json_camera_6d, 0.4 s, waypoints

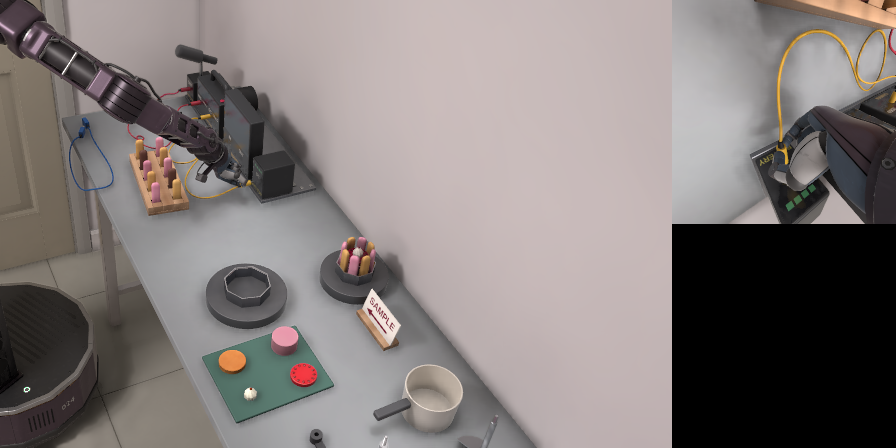R -235 -100 2016, 78 49 39, -46 2 89, 3, tips 16 27 91, 15 48 92, 5 37 53, -8 36 47, -18 35 43. Base. Camera 1295, 11 -76 -64
{"arm": {"position": [-0.235, -0.100, 2.016], "rotation": [-0.428, 0.871, -0.242, -0.455, 0.024, 0.890], "gripper": 0.003, "thumb": [0.016, 0.027, 0.091], "index": [0.015, 0.048, 0.092], "middle": [0.005, 0.037, 0.053], "ring": [-0.008, 0.036, 0.047], "little": [-0.018, 0.035, 0.043]}, "base": [0.000, 0.000, 0.000]}

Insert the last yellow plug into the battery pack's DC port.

{"arm": {"position": [-0.225, -0.104, 2.021], "rotation": [-0.464, 0.833, -0.302, -0.504, 0.032, 0.863], "gripper": 0.000, "thumb": [0.016, 0.033, 0.089], "index": [0.016, 0.042, 0.089], "middle": [0.005, 0.037, 0.053], "ring": [-0.008, 0.036, 0.047], "little": [-0.018, 0.034, 0.043]}, "base": [0.000, 0.000, 0.000]}
